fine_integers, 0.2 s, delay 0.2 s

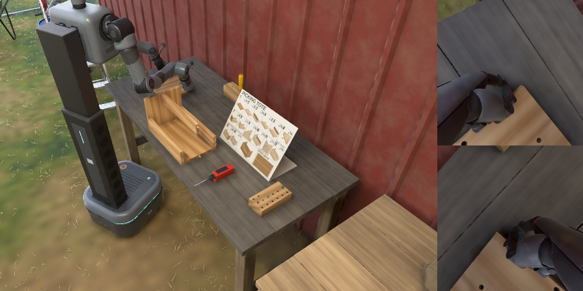R 534 -227 835, 47 69 -55, 3 -64 -77, 0, tips 35 77 94, 29 108 122, 6 41 65, -13 37 59. L 602 -49 835, -13 -83 -54, -45 -44 78, 0, tips 35 -77 95, 29 -109 121, 6 -40 65, -13 -37 59. Base. Camera -1083 -1436 2048, 65 39 -66, 50 -86 -1
53358,-22663,83522,-22029,2253,-5653,0,3537,7738,9430,2935,10847,12159,560,4055,6463,-1300,3740,5945,60184,-4866,83536,20681,-5766,1368,0,3492,-7708,9453,2938,-10857,12086,560,-3984,6504,-1298,-3710,5932,0,0,0

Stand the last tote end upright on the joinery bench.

53989,-21051,83803,-21963,2275,-5585,0,3518,7714,9511,2939,11176,12024,560,4019,6467,-1281,3744,5935,59515,-6475,83864,20652,-5712,1279,0,3513,-7737,9406,2934,-11116,12006,560,-3985,6494,-1279,-3687,5951,2,0,2
